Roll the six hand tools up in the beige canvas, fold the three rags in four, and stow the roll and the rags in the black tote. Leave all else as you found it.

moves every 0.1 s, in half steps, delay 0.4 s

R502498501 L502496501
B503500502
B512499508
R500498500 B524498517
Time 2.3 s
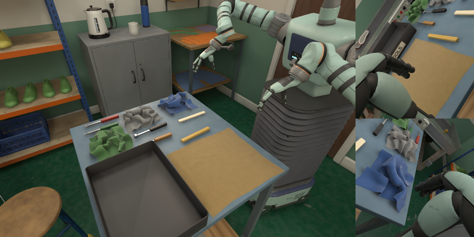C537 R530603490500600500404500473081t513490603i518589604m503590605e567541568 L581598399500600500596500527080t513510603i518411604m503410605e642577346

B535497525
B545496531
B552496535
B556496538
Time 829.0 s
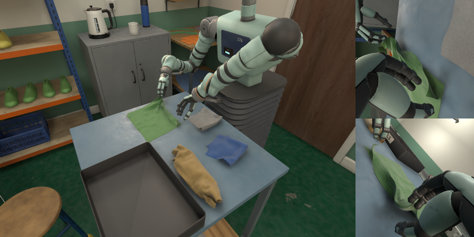C537 R475632478487590457475455414033t513517605i518561605m503562605e520632575 L501629426458584466547488412032t513483604i518438605m503438605e564534385

hold
Rm500507500
Rm500514501
Rm500514501
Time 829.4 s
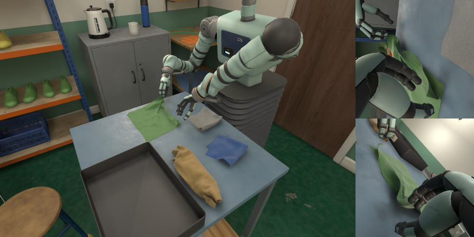C537 R477633480488591459475458413033t513517605i518561605m503562605e521632576 L501629426458584466547488412032t513483604i518438605m503438605e564534385

Rm500514500
Rm500509499
hold
hold
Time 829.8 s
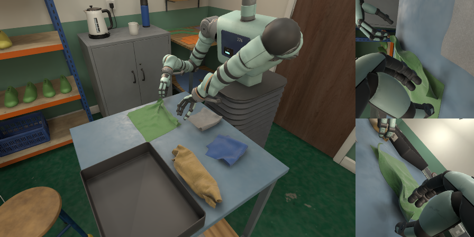C537 R477633480488591460475458413036t513517605i518561605m503568606e521632576 L501629426458584466547488412032t513483604i518438605m503438605e564534385

hold
hold
Rt500496500i500504500m500494500 L502496501504498500500t500504500i500496500m500496500
R500494500499498502500m500489500 L500494500507496500500
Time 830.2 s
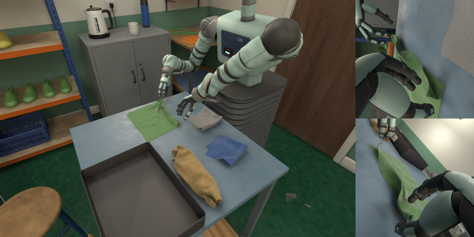C537 R477633480488591460475458413043t513517605i518561605m503583605e521632576 L501629426458584466547488412032t513483604i518438605m503438605e564534385

R500492500m500488500 L499494497509492501500
R497492501497498501500m500489500 L499492497513488501500
R496490502t500506499i500496500m500501500 L499490497519486500500
R496490502497498501500t500500499i500501500m500499500 L498490496523484500500
R497490501497496501500t500499500i500501500m500497500 L498488496524482499500
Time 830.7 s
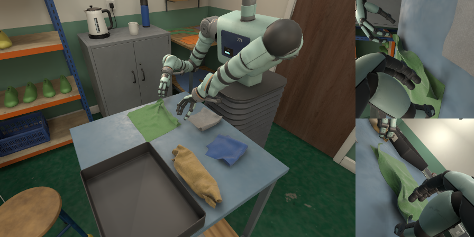C537 R477633480488591459475458413044t513514605i518564605m503577605e521632576 L501628426459585468548490413037t512486604i518436605m503435606e565535384

R494488501497496501500 L498488496524482499500
R494488501497496501500 L498490496526482500500
R494488501497496501500 L499490494525480501500
R496488502497496501500m500499500 L499488494525480501500
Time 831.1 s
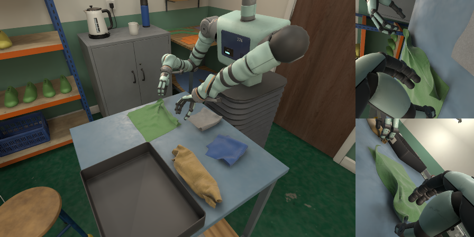C537 R476632480489590458477456413039t513516604i518563605m503571605e520631576 L500627425462589475557502418040t512487604i518435605m503434605e570539380

R496488502497496501500 L498488496526480500500
R496488502497498501500 L498490496526482500500
R494490501497498501500 L498490496526482500500
R494490501496496502500 L499490494526480500500
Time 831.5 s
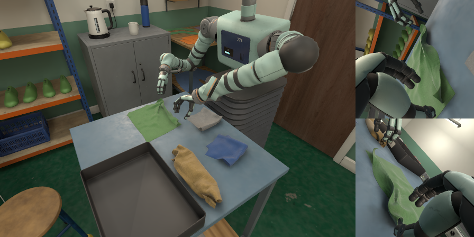C537 R474630480490589455480454413040t512513604i518565605m503566605e518630576 L500626425465593487569516429040t512487604i518435605m503434605e576544376

R494488501496496502500 L499490494525480501500
R493488500497496501500 L498490496522480499500
R492488497497494501500 L495492497517478499500
R490490494496494500500 L492496497511474497500
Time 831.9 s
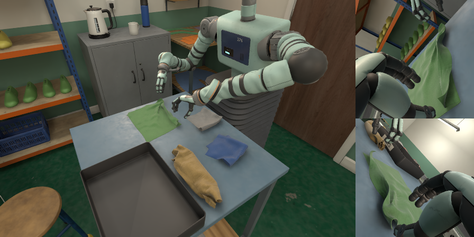C537 R473628480490588453482452414040t512513605i518565605m503566605e516630577 L499624424467594501578528444040t512487604i518435605m503434605e582551373

R487492490496492500500e476492492 L489498498506472494500
R485492486496492500500 L487500499501472494500e478508505
R483492485497492501500 L485500498500470493500e472506506
R485492486496490502500 L487500499500468493500e470508507
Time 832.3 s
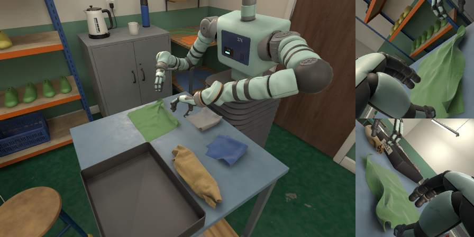C537 R471626480491587451486450414040t512513605i518565605m503566605e514629576 L498622423466593511586535463040t512487604i518435605m503434605e586557372

R485492486496490500500 L487500499500468493500
R483490485496490500500 L485500498500470493500
R483490485494492501500 L485500498498470492500
R485492486497492501500 L487500499498470492500
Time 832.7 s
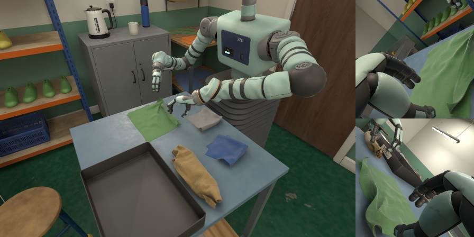C537 R468625477494585448491448415040t512513605i518565605m503566605e509627574 L495623422469595507594532484040t512487604i518435605m503434605e583559372

R487492487497492501500 L488500497499472494500
R489492488497494501500 L489500498499476494500
R492494490497496501500 L493500500499482494500
R494494494497496501500 L496498500499488497500
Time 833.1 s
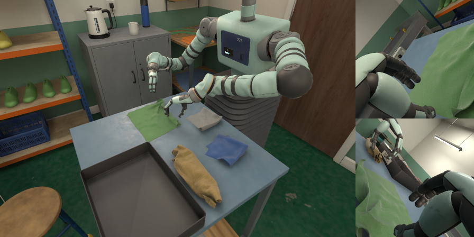C537 R464623473498583445497445417040t512513605i518565605m503566605e504626571 L491624421474597500596526507040t512487604i518435605m503434605e576561374

R498494496 L498496499498492499500
L500496500500496500500
L500498500500498500500
R502498501 L502498501
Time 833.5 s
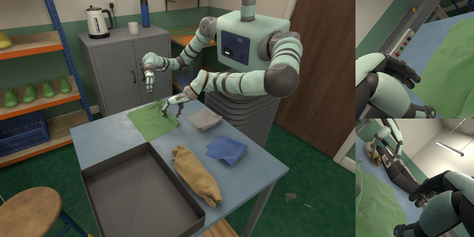C537 R461622470501582443502443418040t512513605i518565605m503566605e500625568 L489624421479598495595521525040t512487604i518435605m503434605e569562377

hold
Re493492503
Re473468528
R503496499499498502500e452440550
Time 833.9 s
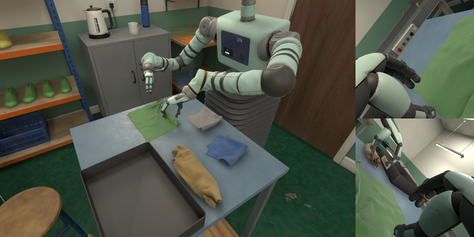C537 R460622470502582443502443418040t512513605i518565605m503566605e499624567 L488625420480598494594521528040t512487604i518435605m503434605e568563378

Re444422552
Re445416546
Re448414534
Re453414523
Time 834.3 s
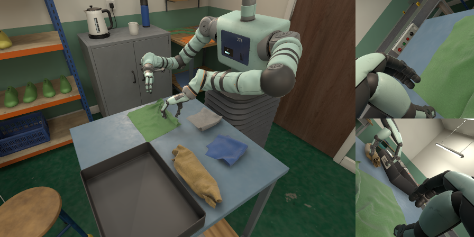C537 R460622470501582443503443418040t512513605i518565605m503566605e494617573 L488625420480598494594521528040t512487604i518435605m503434605e568562378

Re460418511
Re466428502
Re472438497
R503496502501500498500e478450494
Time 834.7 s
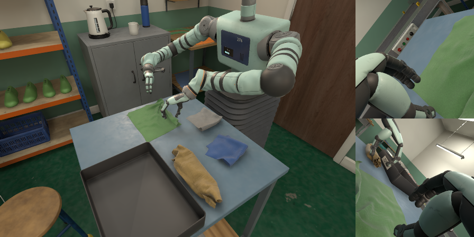C537 R460622470502582443503443418040t512513605i518565605m503566605e483598582 L488625420480598494594521528040t512487604i518435605m503434605e568562378

Re487468494
R503496499
hold
hold
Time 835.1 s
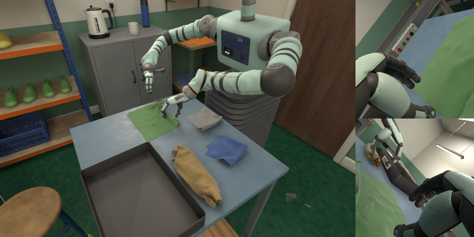C537 R460622470501582442503442418040t512513605i518565605m503566605e478586582 L488625420480598494594521528040t512487604i518435605m503434605e568562378

R503498499500504500500
R502498497502508501500
R501496494503514499500
R504496490504520498500
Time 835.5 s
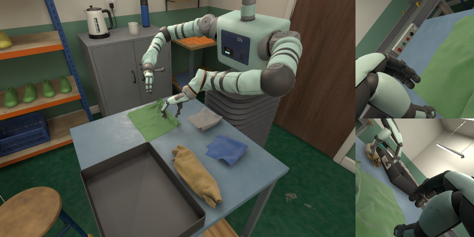C537 R460622470502582443503443418040t512513605i518565605m503566605e476582582 L488625420480598494594521528040t512487604i518435605m503434605e568562378

R505498489506524499500
R502498489506528499500
R498498492506532499500
R499498490507534500500
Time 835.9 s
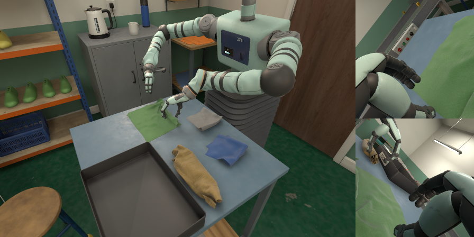C537 R460622469499583444497444417040t512513605i518565605m503566605e475578581 L488624420480598494594521528040t512487604i518435605m503434605e568562378

R499500490508532498500
R499500490508532498500
R499500490508532498500e487484452 L500498500
R500502488512532496500e487484452 L500498500501498498500
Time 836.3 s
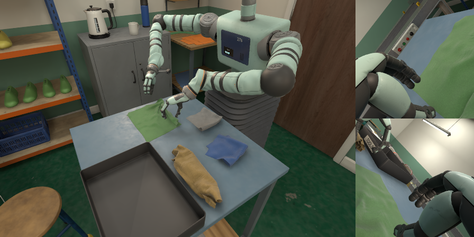C537 R460622467488584448479446418040t512513605i518565605m503566605e469562573 L488625420480598494594521528040t512487604i518435605m503434605e568562378

R499502490514528492500e492488453 L498500499502494497500
R498502492516526489500 L496504500501492494500
R498506492517524487500 L494506501503490492500
R497506493518524486500 L494506501504490490500
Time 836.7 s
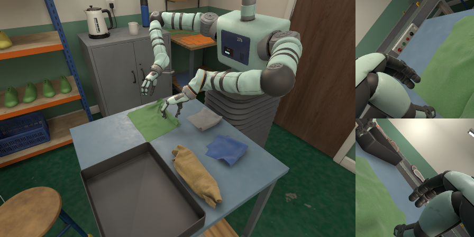C537 R458623465478588457458452423040t512513605i518565605m503566605e466557564 L488625420480598494594521528040t512487604i518435605m503434605e568562378

R497506493518524483500 L493508500504490490500
R499508494518522483500 L493510500504490490500
R499512494518518483500 L494512499504490490500
R498516496519516481500 L494514501505490491500
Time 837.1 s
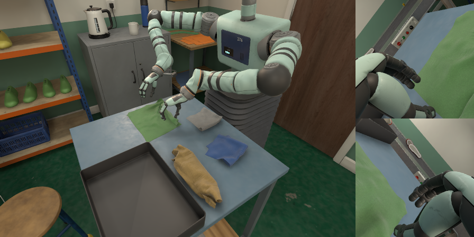C537 R458625463478594472440465428040t512513605i518565605m503566605e465554554 L487626420485599494593516534040t512487604i518435605m503434605e565562380

R499518497516512482500e503488462 L494514501505492491500e482500510
R499516497511508486500e503492469 L497512501504494490500
R500512500509506489500 L498510499501496494500
R500506500506504494500 L500504500502498497500
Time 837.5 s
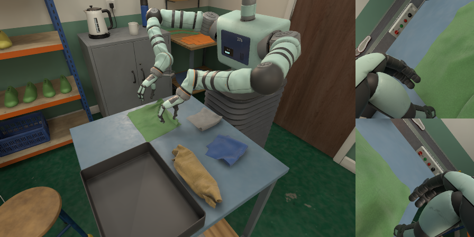C537 R457628462487599488425483436040t512513605i518565605m503566605e465550545 L485629420493600497591508542040t512487604i518435605m503434605e561563382

R502502501502502497500 L502502501
hold
R502498501
hold
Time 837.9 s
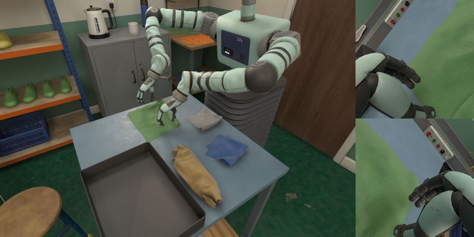C537 R457632462499600499420498441040t512513605i518565605m503566605e465548539 L484632420499600499589501546040t512487604i518435605m503434605e558563384

hold
R502502501 L502502501
R500508500 L502508501
R500510500 L502510501
R501510498 L502510501
